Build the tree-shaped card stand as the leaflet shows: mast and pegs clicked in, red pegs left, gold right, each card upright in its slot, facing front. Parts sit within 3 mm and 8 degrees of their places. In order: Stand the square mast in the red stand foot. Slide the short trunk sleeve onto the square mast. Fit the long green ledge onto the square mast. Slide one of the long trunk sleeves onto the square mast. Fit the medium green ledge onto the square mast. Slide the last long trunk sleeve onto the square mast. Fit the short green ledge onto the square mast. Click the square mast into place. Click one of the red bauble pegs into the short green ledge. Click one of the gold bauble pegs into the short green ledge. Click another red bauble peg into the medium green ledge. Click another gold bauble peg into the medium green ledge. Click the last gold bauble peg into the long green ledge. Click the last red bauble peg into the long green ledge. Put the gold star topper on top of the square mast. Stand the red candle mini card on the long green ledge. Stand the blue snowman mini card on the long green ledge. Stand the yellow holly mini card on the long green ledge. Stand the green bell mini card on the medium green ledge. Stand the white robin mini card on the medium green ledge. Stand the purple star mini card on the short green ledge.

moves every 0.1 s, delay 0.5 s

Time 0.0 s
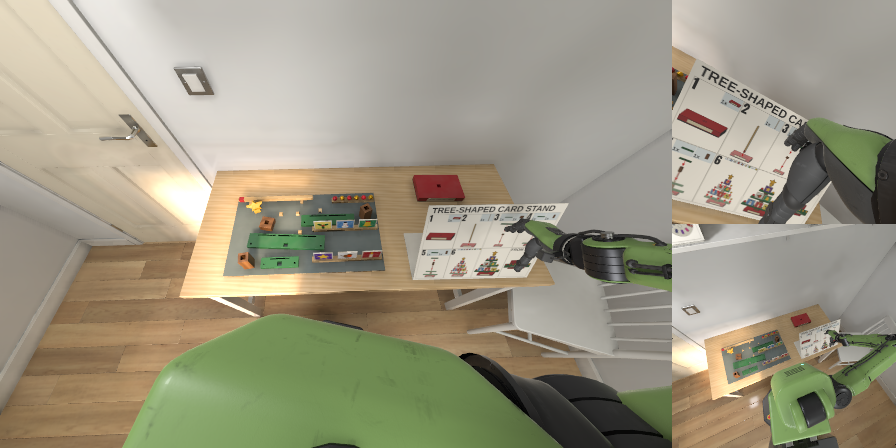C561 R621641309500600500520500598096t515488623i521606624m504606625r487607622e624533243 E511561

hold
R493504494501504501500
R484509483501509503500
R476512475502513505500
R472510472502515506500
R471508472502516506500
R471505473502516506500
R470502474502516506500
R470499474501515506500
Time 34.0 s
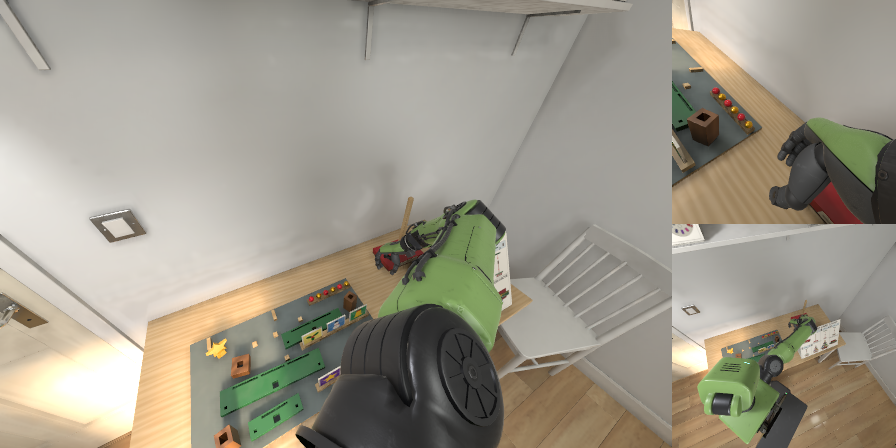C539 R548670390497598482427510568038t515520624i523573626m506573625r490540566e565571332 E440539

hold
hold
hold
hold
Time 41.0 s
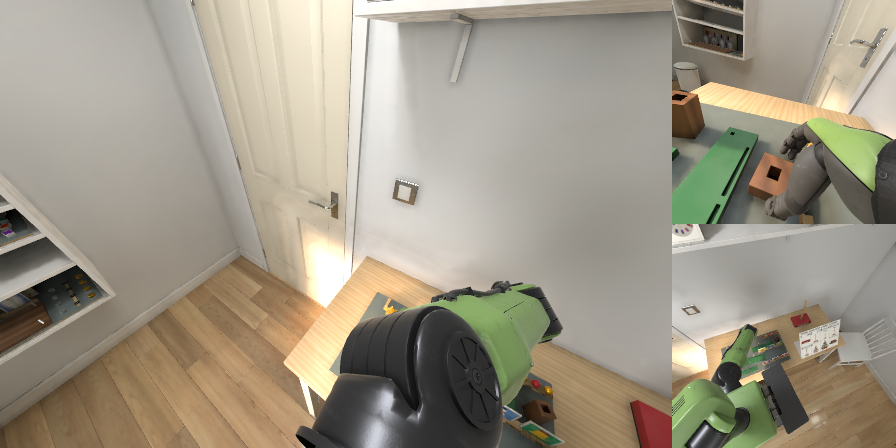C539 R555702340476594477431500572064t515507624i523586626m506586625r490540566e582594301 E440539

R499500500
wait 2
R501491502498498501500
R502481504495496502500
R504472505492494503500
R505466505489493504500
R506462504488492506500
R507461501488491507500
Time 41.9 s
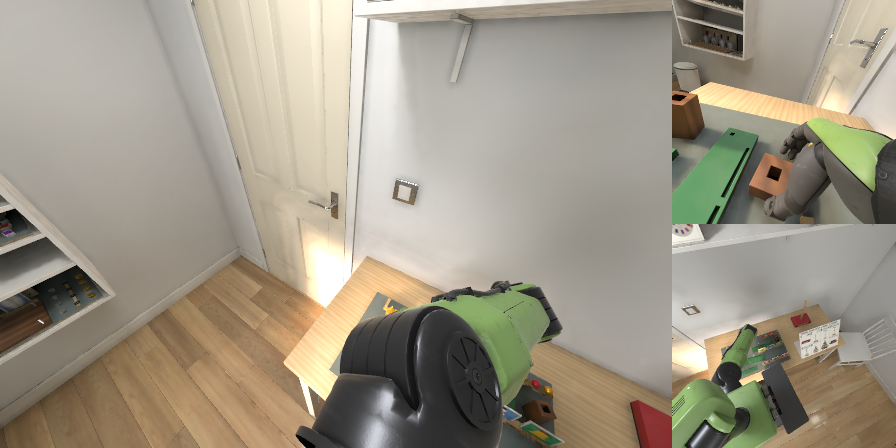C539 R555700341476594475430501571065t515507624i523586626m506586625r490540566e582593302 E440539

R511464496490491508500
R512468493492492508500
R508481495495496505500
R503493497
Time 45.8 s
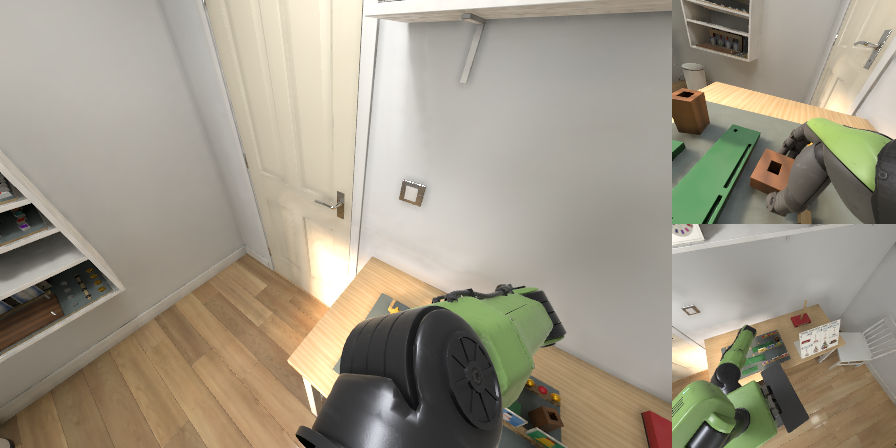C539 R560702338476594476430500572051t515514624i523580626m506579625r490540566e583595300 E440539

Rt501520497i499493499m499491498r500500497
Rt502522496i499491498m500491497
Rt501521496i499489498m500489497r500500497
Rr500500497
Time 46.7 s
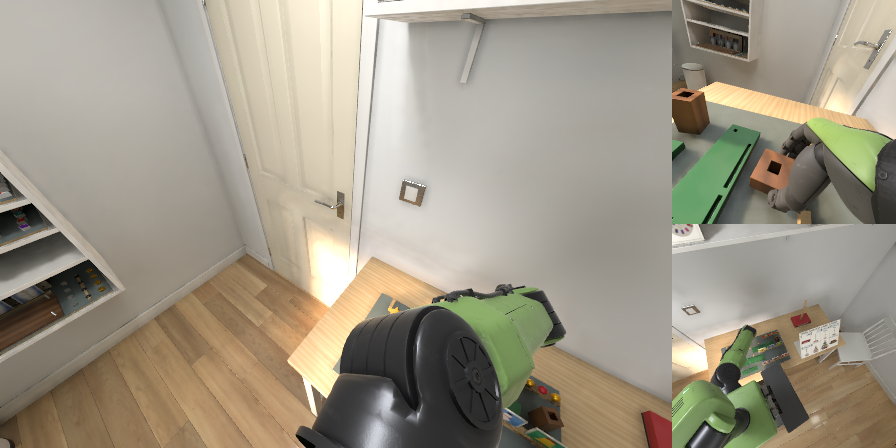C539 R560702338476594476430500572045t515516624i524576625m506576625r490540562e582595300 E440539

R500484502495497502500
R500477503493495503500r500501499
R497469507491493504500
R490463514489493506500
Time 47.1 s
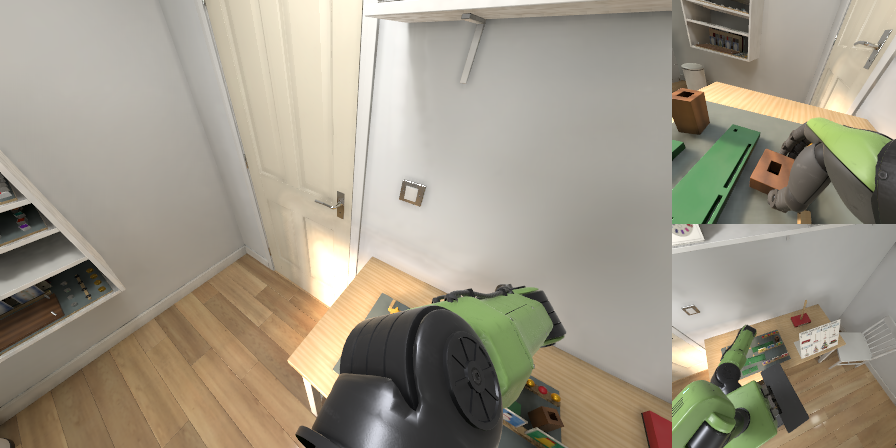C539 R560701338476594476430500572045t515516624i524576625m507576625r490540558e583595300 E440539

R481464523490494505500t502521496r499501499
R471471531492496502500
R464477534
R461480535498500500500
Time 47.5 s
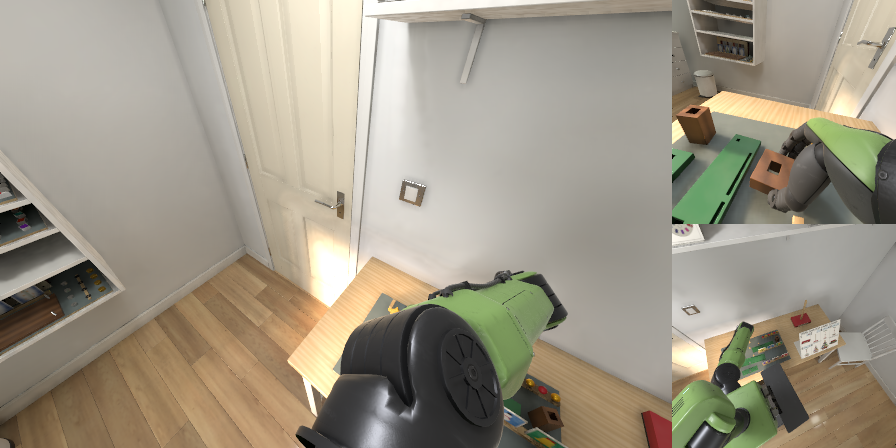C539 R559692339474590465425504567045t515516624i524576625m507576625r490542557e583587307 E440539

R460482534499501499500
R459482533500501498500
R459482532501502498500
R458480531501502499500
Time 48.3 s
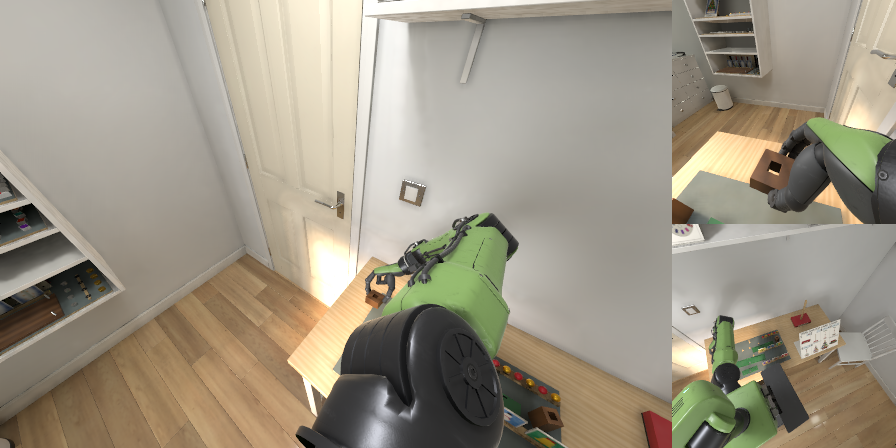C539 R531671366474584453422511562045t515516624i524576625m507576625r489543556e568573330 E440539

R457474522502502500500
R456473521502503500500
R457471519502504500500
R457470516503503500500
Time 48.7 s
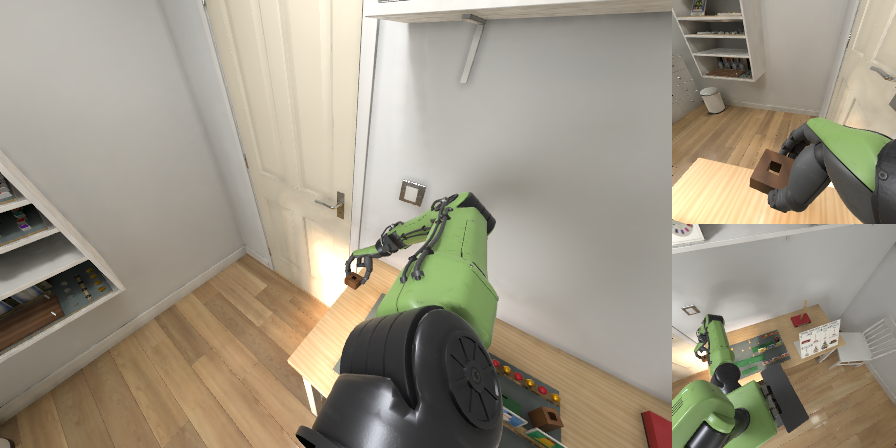C539 R513661378474586456425511565045t515516624i524576625m507576625r489543556e559566337 E440539

R457468514503503501500
R457467512503504501500
R458467510503504501500
R458466508503504501500
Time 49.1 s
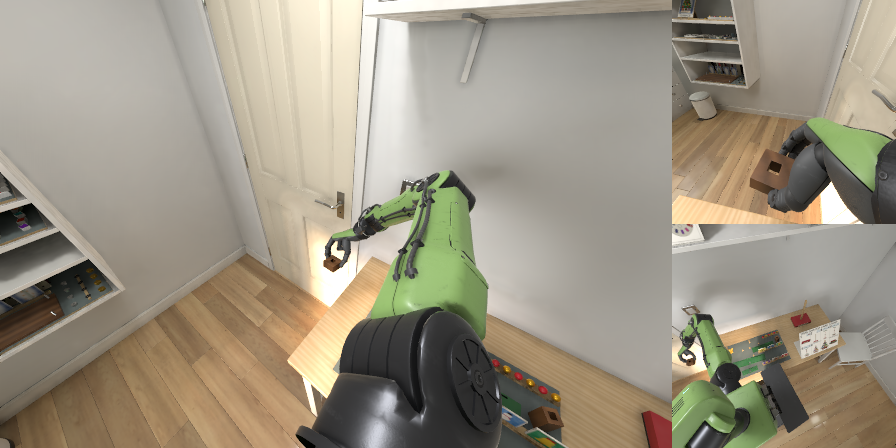C539 R494649387473587459428510568045t515516624i524576625m507576625r489543556e549558343 E440539

R459465506503504502500
R459464504503503502500
R461465501503503502500
R464468499502503502500
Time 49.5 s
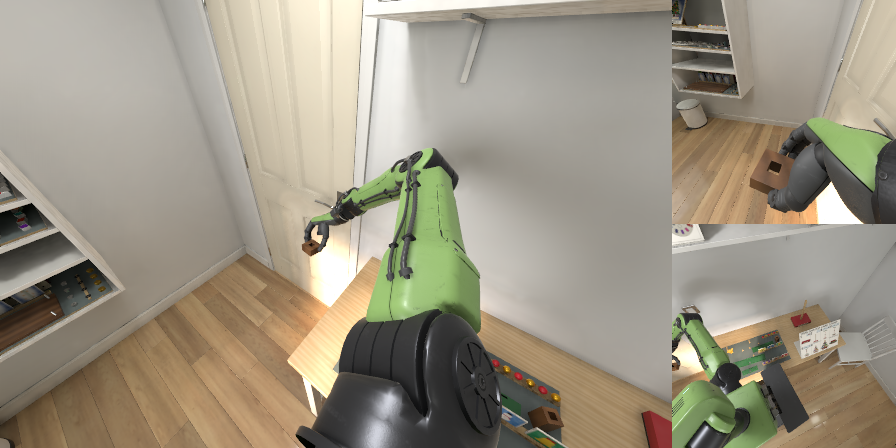C539 R475635393471589464431507572045t515516624i524576625m507576625r489543556e540548346 E440539

R474476498502502502500
R488488499501501501500
hold
hold
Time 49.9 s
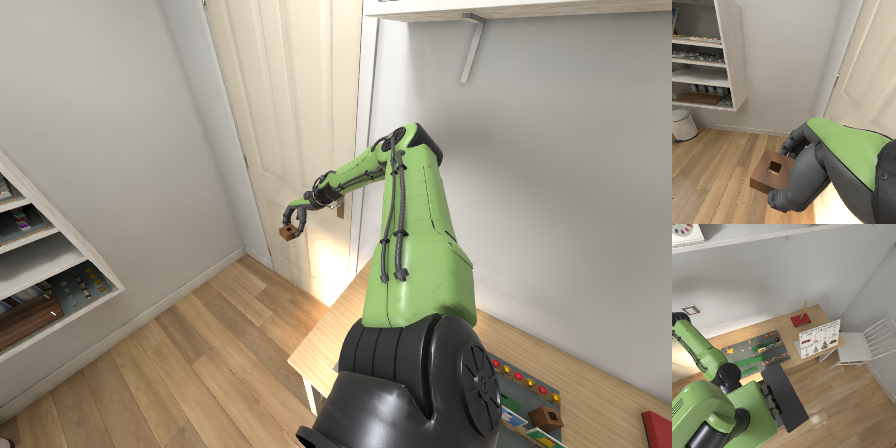C539 R457620395467589470435502576045t515516624i524576625m507576625r489543556e530537347 E440539

hold
R500500499
hold
R499500498
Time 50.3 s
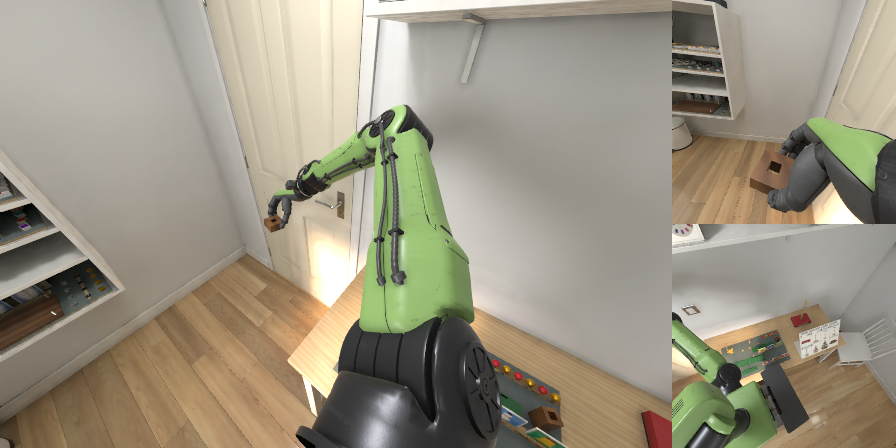C539 R450614395465589472437500577045t515516624i524576625m507576625r489543556e526533346 E440539

hold
hold
hold
R501500500 B498500499
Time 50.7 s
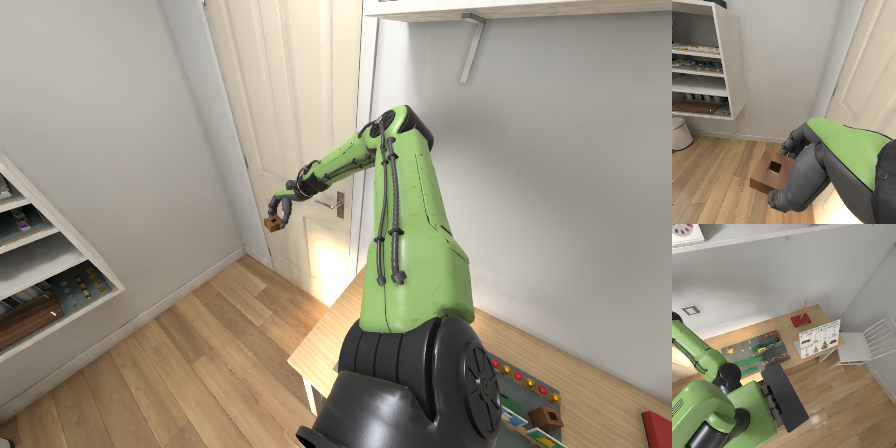C539 R451614395465589472436500577045t515516624i524576625m507576625r489543556e526533346 E440539

B490500496
B479500491
B468500485
B459501480
B451501476
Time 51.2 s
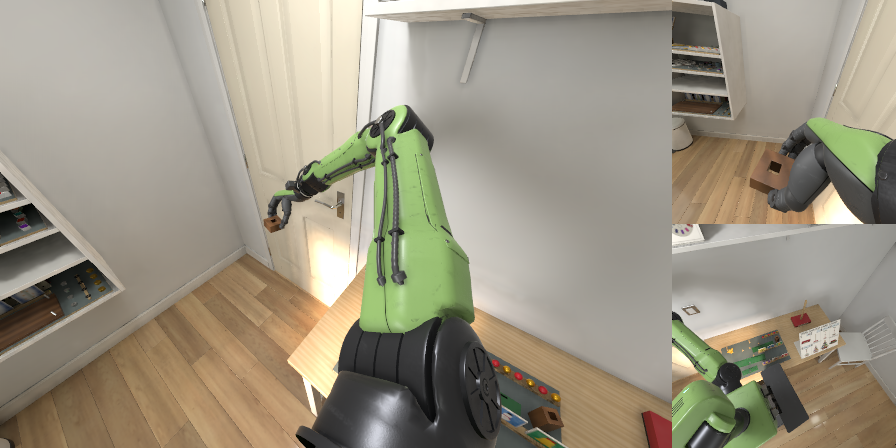C539 R450614394465589472436500577045t515516624i524576625m507576625r489543556e527533346 E440539

B444501474
B438502471
R501499499 B434502469
B432502469
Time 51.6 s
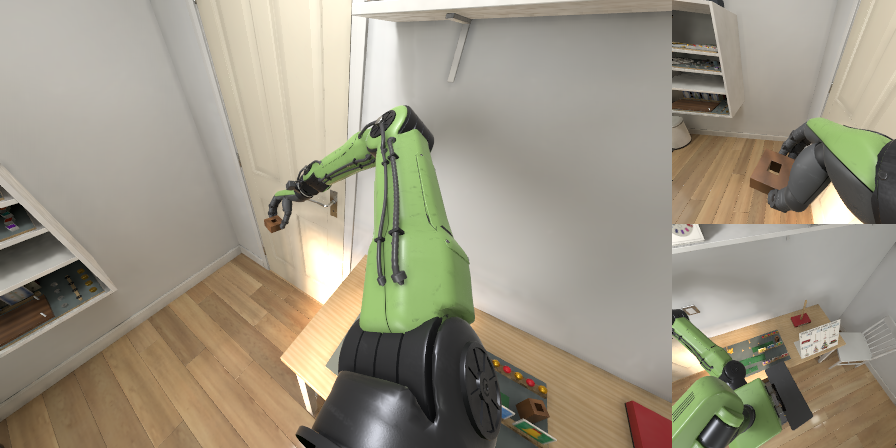C539 R451615394466589471436500577045t515516624i524576625m507576625r489543556e531533344 E440539

B433502470
B435502470
R498500500 B439502472
B445501474
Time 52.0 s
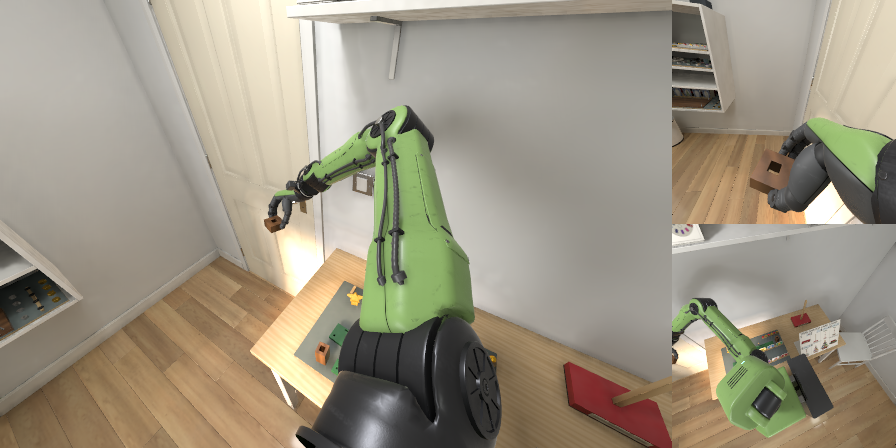C539 R451615394465589471436500577045t515516624i524576625m507576625r489543556e532533344 E440539

B453501479
B461501482
R496501500 B470501486
B481500492
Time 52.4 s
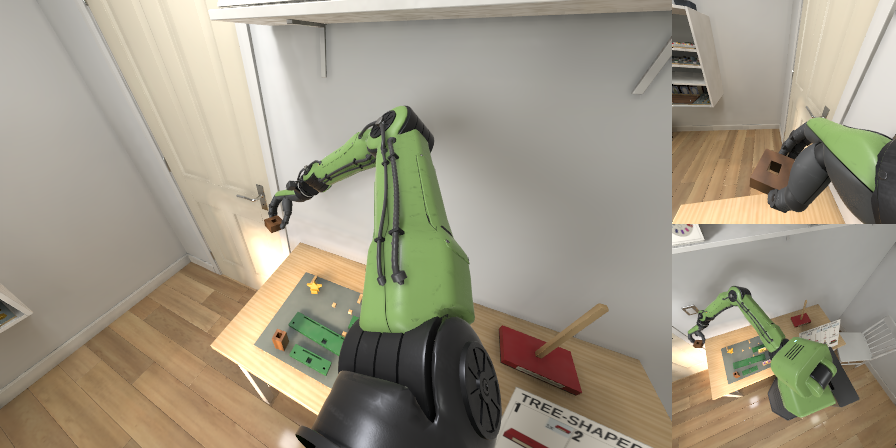C539 R451614395465589472436500577045t515516624i524576625m507576625r489543556e530533344 E440539

B491500497
R496501501 B498500495
B499500487
B497500476
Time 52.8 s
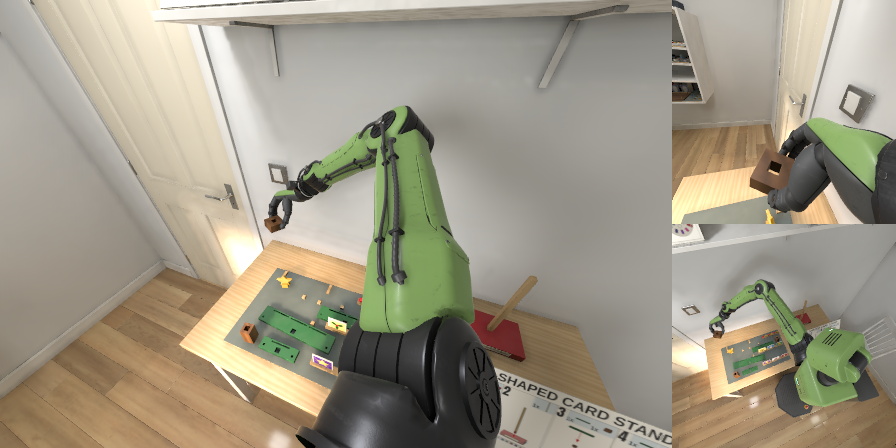C539 R450614395465589472436499577045t515516624i524576625m507576625r489543556e527533346 E440539

R504499500 B495500466
B494501457
B493501448
R500500500 B492501441
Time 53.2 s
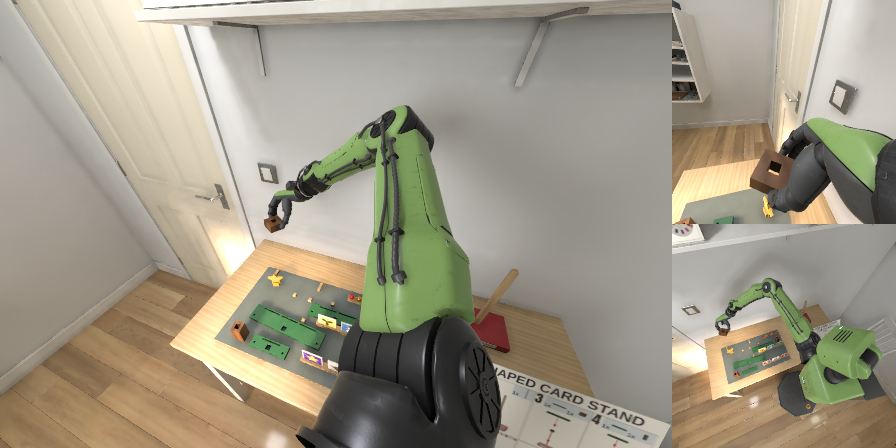C539 R451614394465589472436500577045t515516624i524576625m507576625r489543556e528533346 E440539

B491501435
B490501430
R502499499 B490501425
B490501423
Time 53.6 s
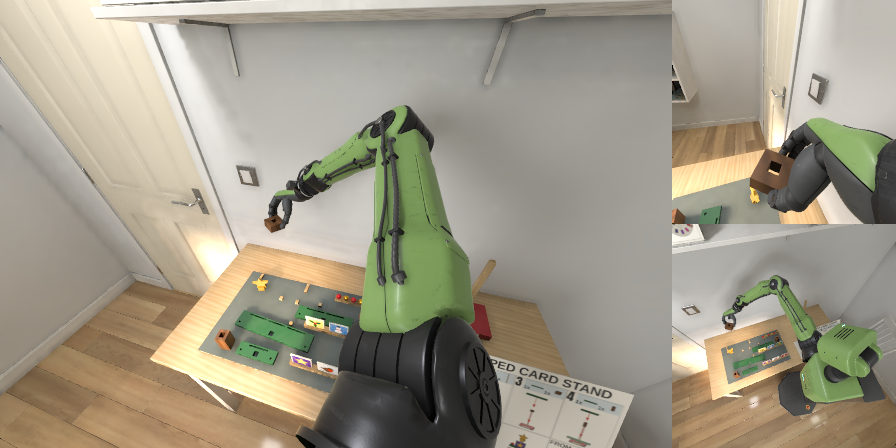C539 R451614395465589472436500577045t515516624i524576625m507576625r489543556e529533346 E440539

B489501421
B488501419
R500499499 B489501420
B489501422
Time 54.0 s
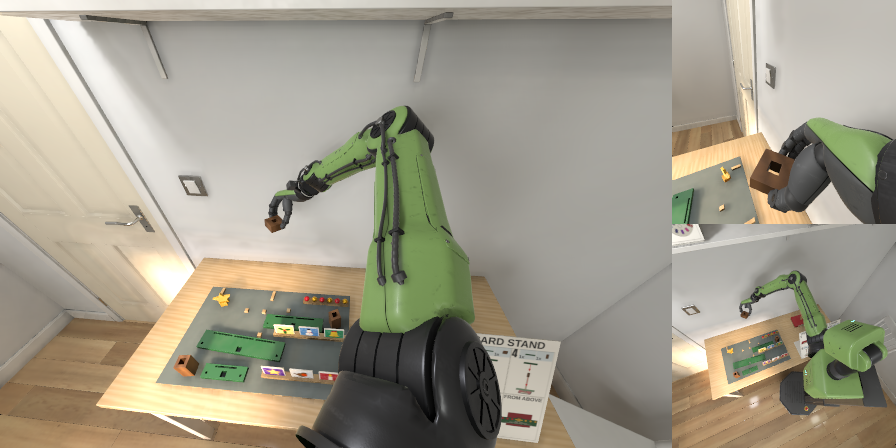C539 R451615395465589472436500577045t515516624i524576625m507576625r489543556e531533345 E440539

B490501424
B490501429
B491501435
B492501441
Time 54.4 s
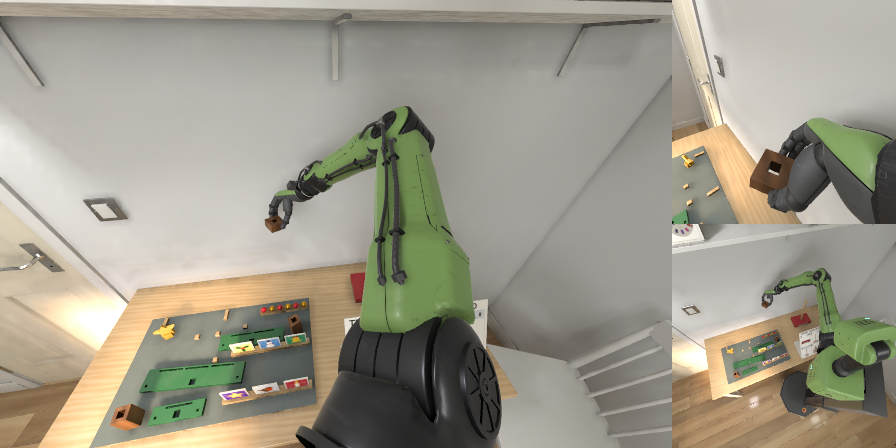C539 R451615395465589471436500577045t515516624i524576625m507576625r489543556e531533345 E440539

Rm500490498 B493501449
R498500499 B494501456
B495501466
B497501475
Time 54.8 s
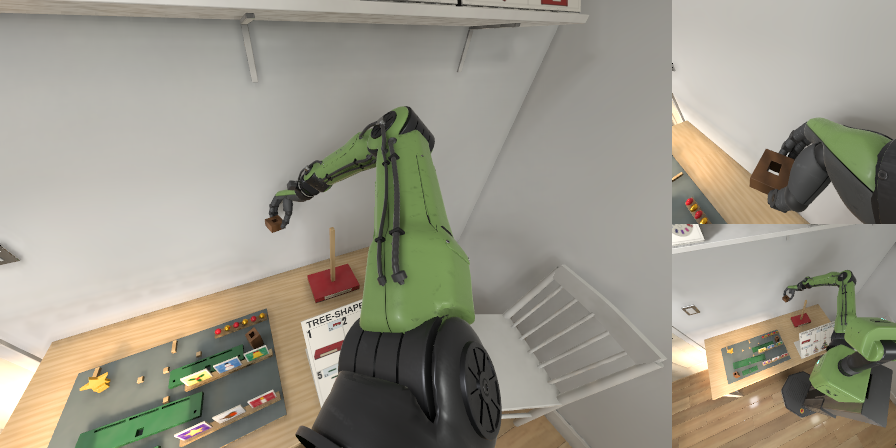C539 R451615395465589471436500577045t515516624i524576625m507576625r489543556e530533345 E440539

R498499499 B498501486
R497499499
hold
hold
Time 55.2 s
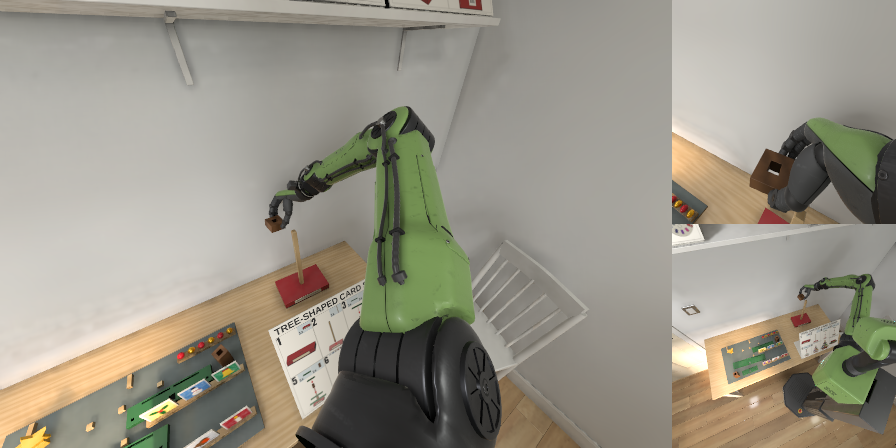C539 R451614395465589472436500577045t515516624i524576625m507576625r489543556e528533346 E440539

hold
hold
R504502503502497497500 B500500500
R506505507503495495500
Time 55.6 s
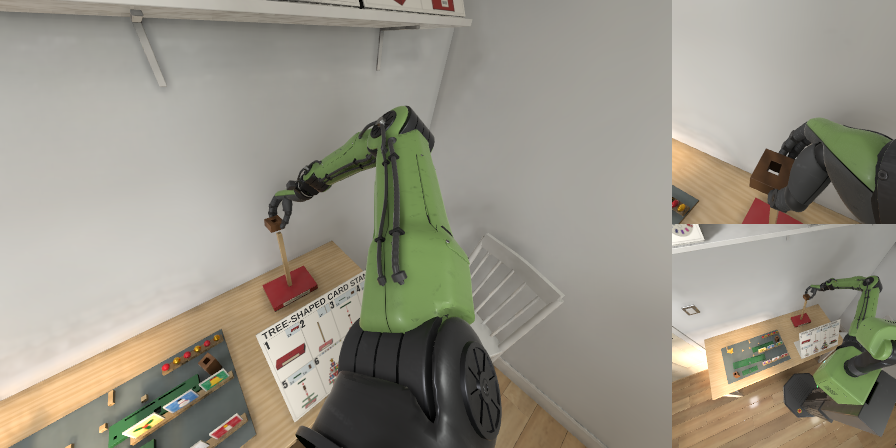C539 R450614394465589472436500577045t515516624i524576625m507576625r489543556e526533346 E440539

R504510505503499495500
R502514501502503497500
R501513498502505499500
R501510498501504500500
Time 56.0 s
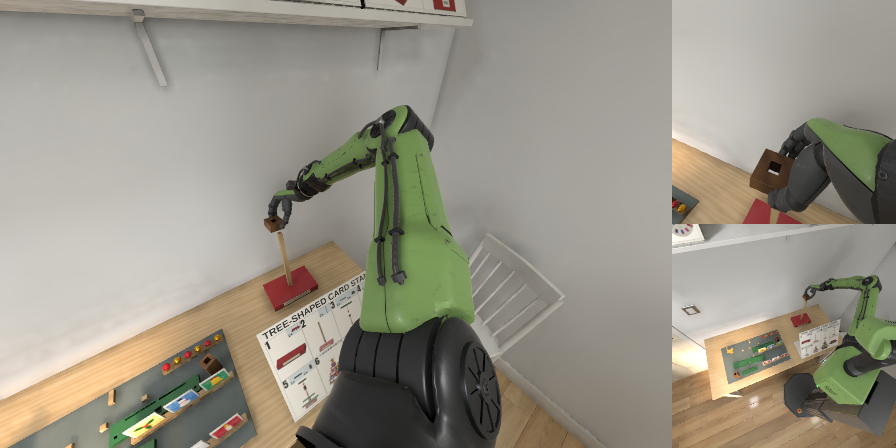C539 R451614395466590472436500577045t515516624i524576625m507576625r489543556e526533346 E440539

R500505499
R499502500500501500500
hold
hold
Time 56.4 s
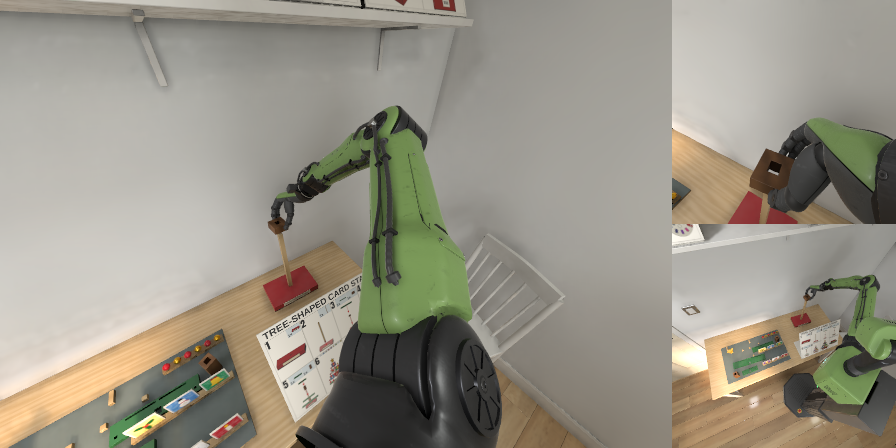C539 R453619396471593475436501577045t515516624i524576625m507576625r489543556e524534347 E440539

hold
hold
hold
R501499500
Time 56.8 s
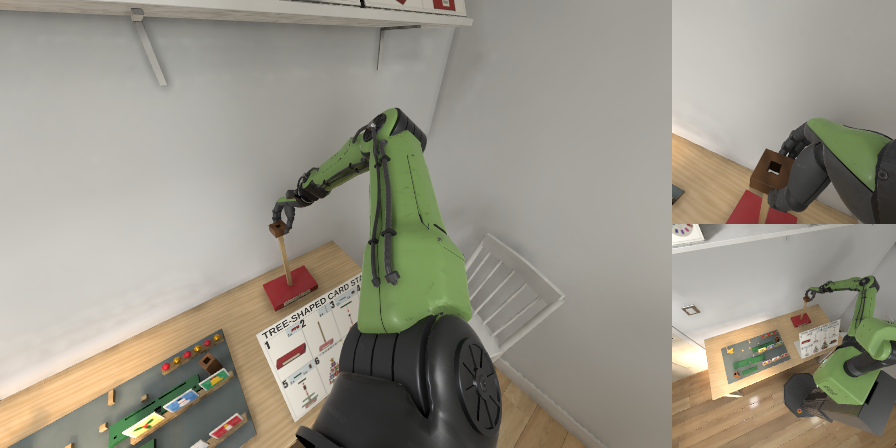C539 R453621396470593477438500579045t515516624i524576625m507576625r489543556e524534347 E440539

hold
hold
Rt503521496m499490498
R500500500
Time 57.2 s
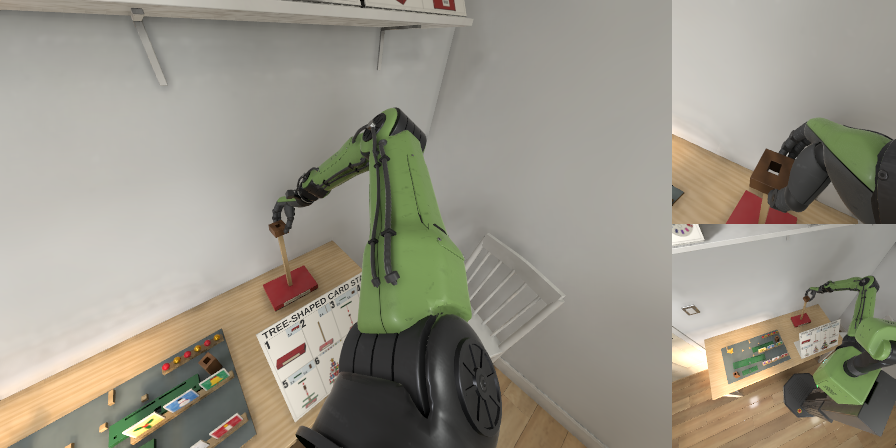C539 R453621396470593477438500579045t515516624i524576625m507576625r489543556e524534347 E440539

hold
R499501500500500499500
R498503500501500498500
R498504500501500498500
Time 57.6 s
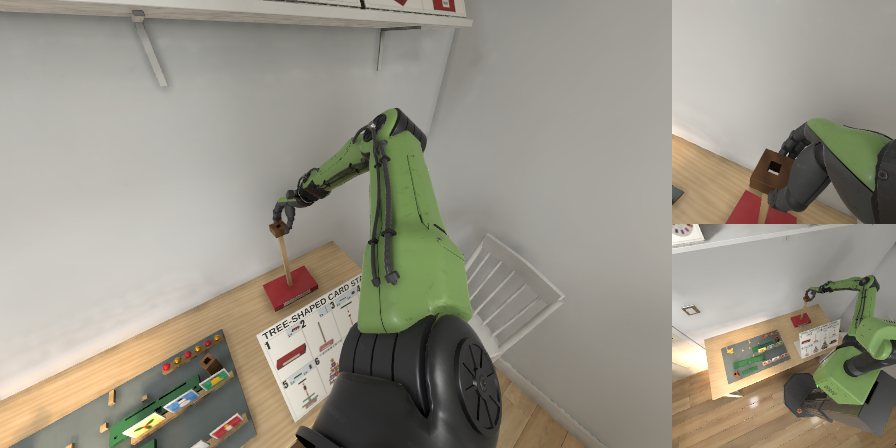C539 R453621396470593477438500579045t515516624i524576625m507576625r489543556e524534347 E440539

R498504500500501499500
R499504500500502499500
R500505499501502499500
R500506498501503499500
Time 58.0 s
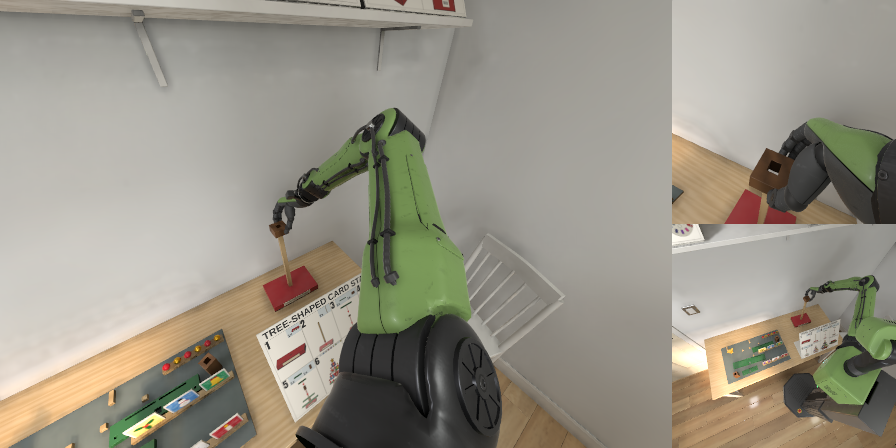C539 R453622396472593477438501579045t516516624i524576625m506576626r489543556e522534347 E440539

R500509499501504499500t500522496
R500508499501504499500
hold
hold
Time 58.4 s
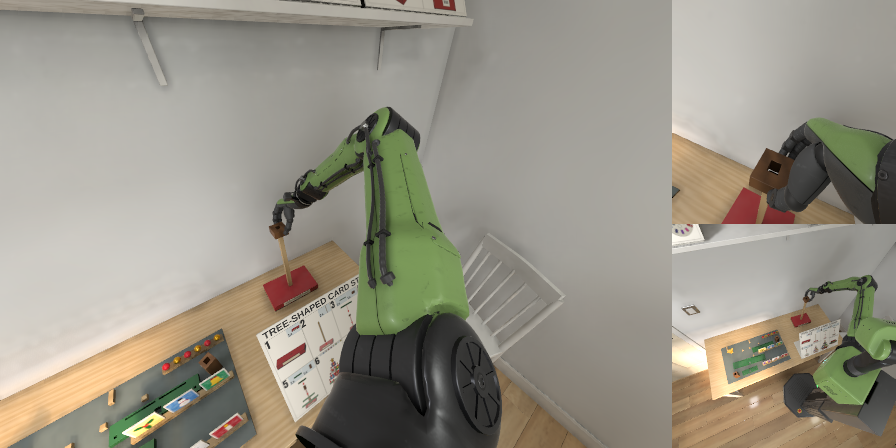C539 R452624396473594478440501580045t516516624i524576625m506576626r489543556e521534347 E440539

hold
hold
hold
hold
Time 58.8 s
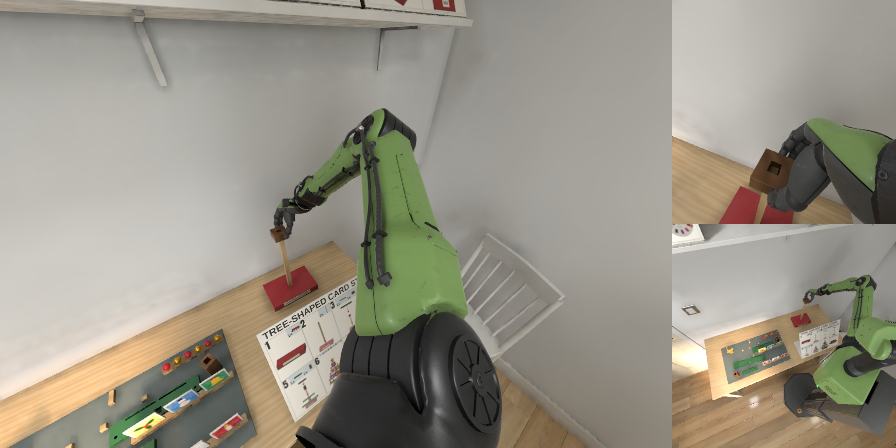C539 R453627396473594481444501583045t515516624i524576625m506576626r489543556e520534347 E440539

hold
R500500500
R500503500e500504500
R500508500e500509500
R500513500e500514500
R500517500e500517500
R499520500e499520500
R499524500e498522500
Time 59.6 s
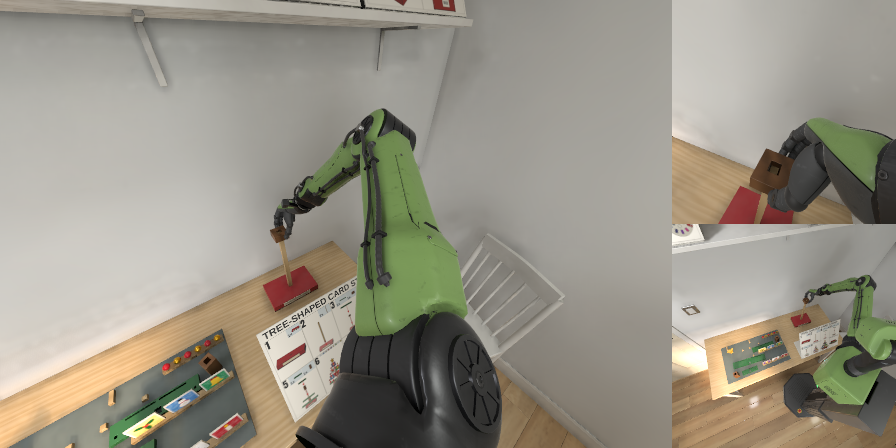C539 R453627396473594481444501583045t515516624i524576625m506576626r489543556e519534347 E440539

R499527500e497523500
R500526500e498523500
R500524500e499522500
R500522501e500522500
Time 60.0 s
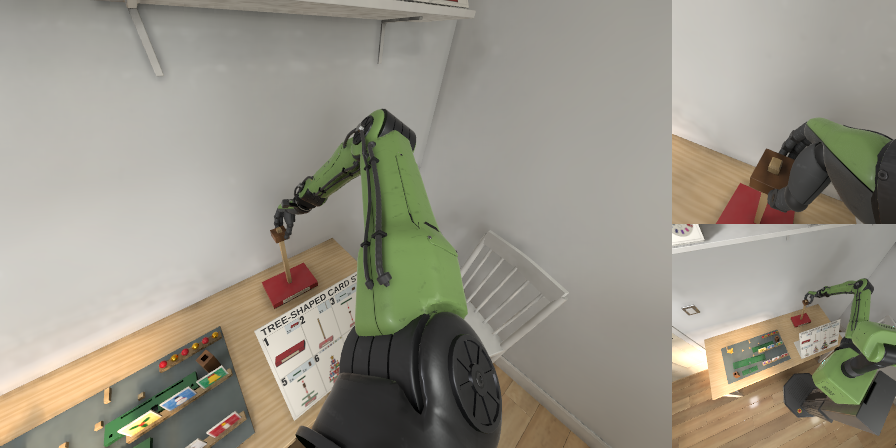C539 R453627396473594481444501583045t515516624i524576625m506576626r489543556e519534347 E440539

R499523501e499522500
R499524500e499522500
R499524500e500522500
R499523501e500522500
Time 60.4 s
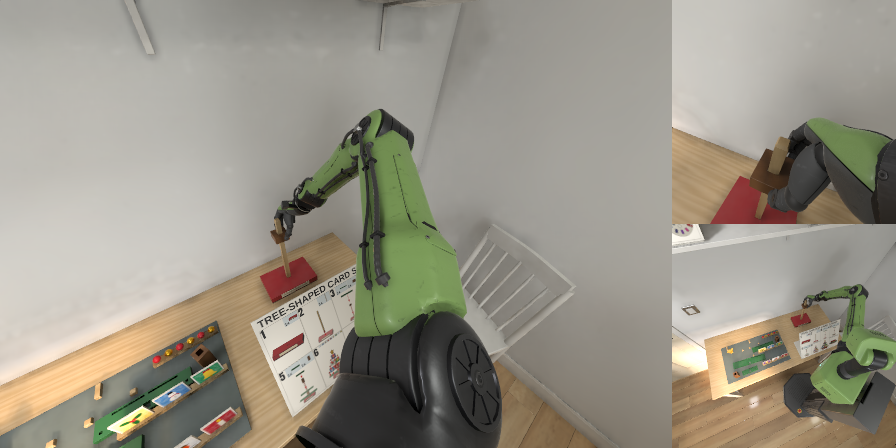C539 R453628396474595481445502583045t515516624i524576625m506576626r489543556e519535347 E440539

R499522501e500522500
R499523500e500522500
R499523500e500522500
R500523500e500522500
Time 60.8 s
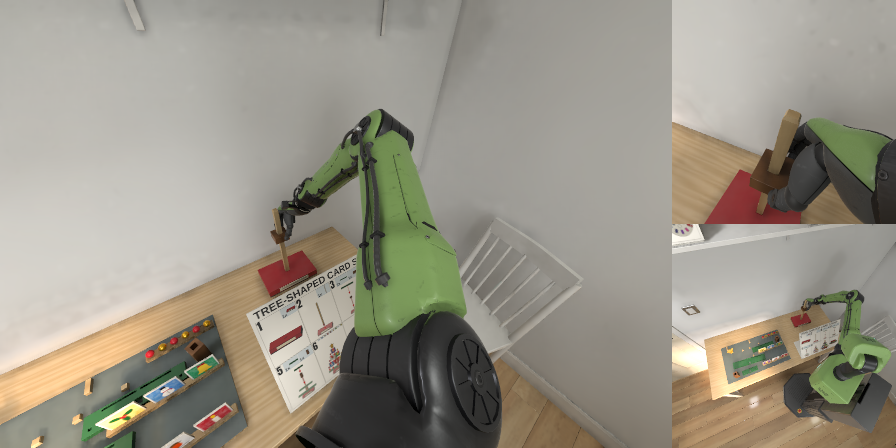C539 R453628396474595481445502583045t515516624i524576625m506576626r489543556e519535347 E440539

R500523501e500522500
R500524501e499522500
R499523500e499522500
R499523500e499522500
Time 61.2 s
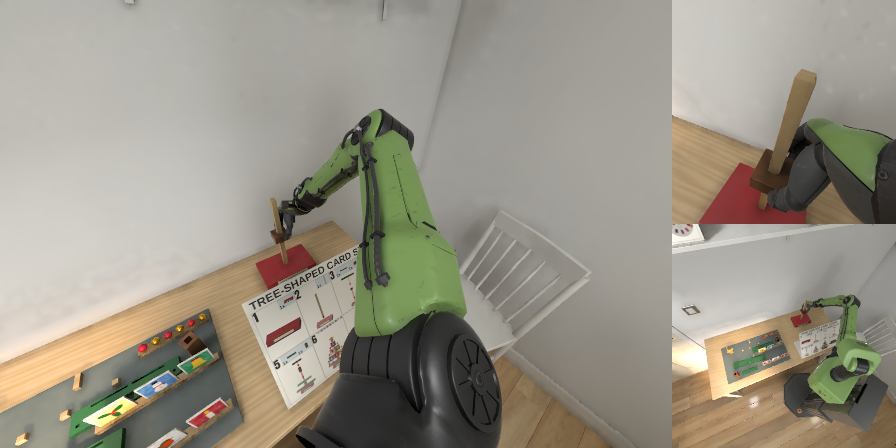C539 R453628396474595481445502583045t515516624i524576625m506576626r489543556e519534347 E440539

R499523500e500522500
R500523500e500522500
R500524500e499522500
R500524501e499522500
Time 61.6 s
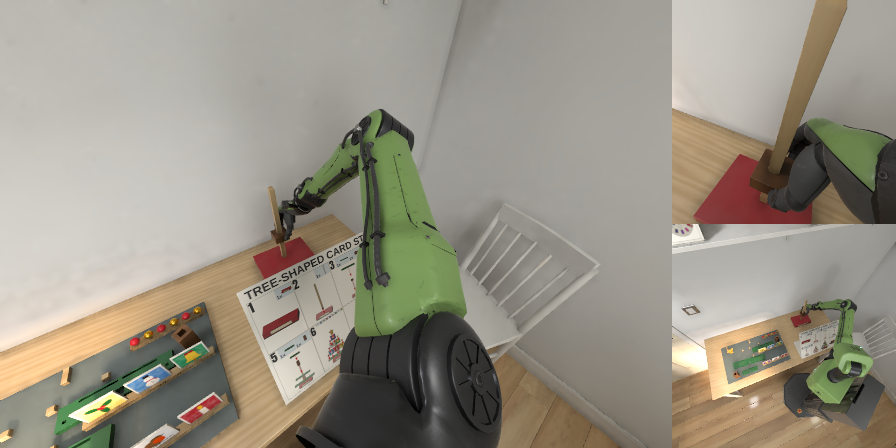C539 R453628396474595481445502583045t515516624i524576625m506576626r489543556e519535347 E440539

R499523501e499522500
R499521500e501522500
R499516500e503521500
R500512500e502515500
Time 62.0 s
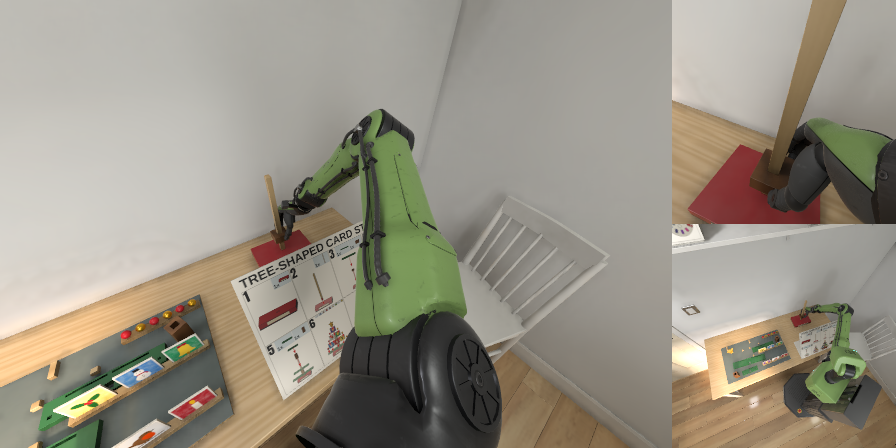C539 R453628396474595481445501583045t515516624i524576625m506576626r489543556e519535347 E440539

R500507500e501509500
R500503499
hold
hold
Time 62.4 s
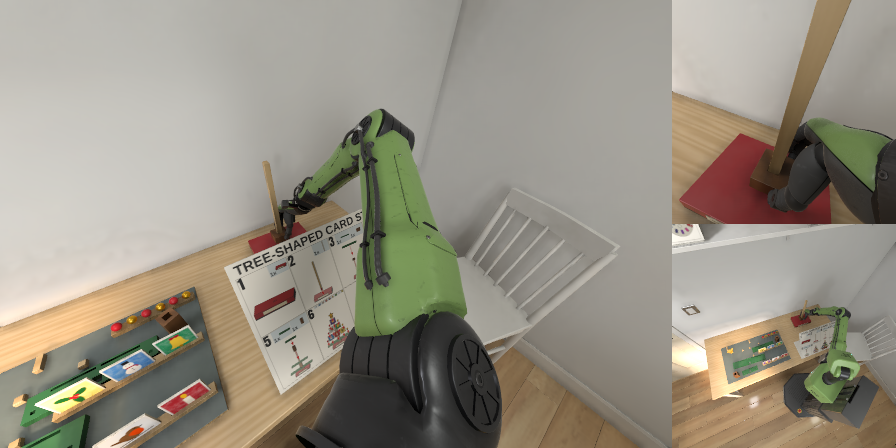C539 R452627396473594481444501583045t515516624i524576625m506576626r489543556e519534347 E440539

hold
hold
Rt500512498i499494499m500494498
Rt500501500i500499500m500499500
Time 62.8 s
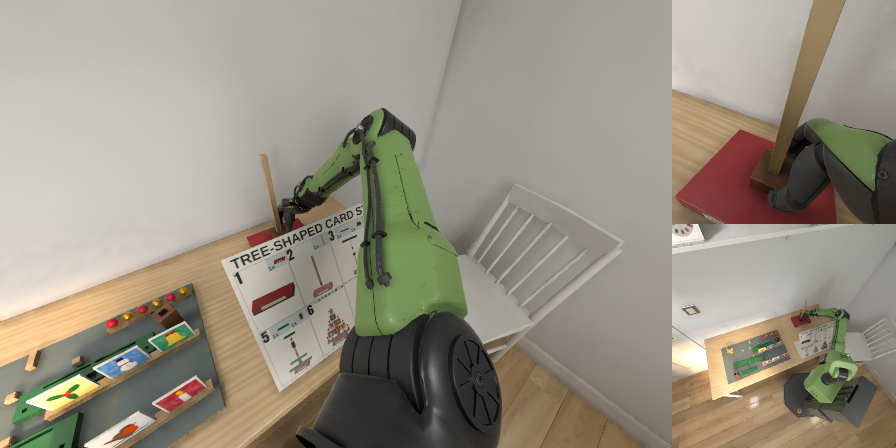C539 R452627396473594481444501583045t515516624i524576625m506576626r489543556e519534347 E440539

Rt500499500i500501500m500501500
Rt500498500i500503500m500503500
Rt500497500i500504500m500504500
Rt500494500i500507500m500508500r500499502
Rt500493500i500507500m500508500r500499505
